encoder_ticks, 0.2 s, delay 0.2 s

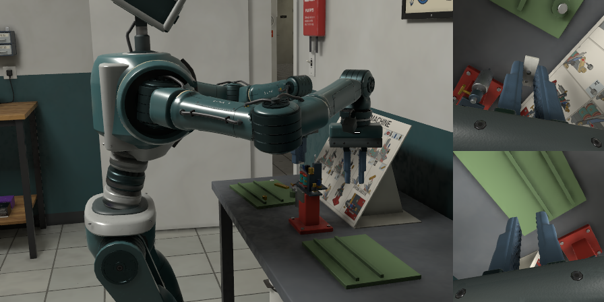R joints 83 55 -75 100 -93 100 -28, 469 -287 1038, 0 -1 -100, -95 32 0, 18. L joints 74 28 -72 98 -102 101 0, 460 93 995, 0 0 -100, 92 39 0, 13. Torso joints 443. Base. Camera -25 -1442 1379, 17 96 -22, 98 -18 -3
2990,2679,1192,3182,989,3185,1727,18,2894,2363,1224,3159,882,3203,2046,13,443,0,0,2048

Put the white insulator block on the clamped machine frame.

2990,2679,1192,3182,989,3185,1727,18,2998,2253,1167,3097,957,3192,2516,11,443,0,0,2048
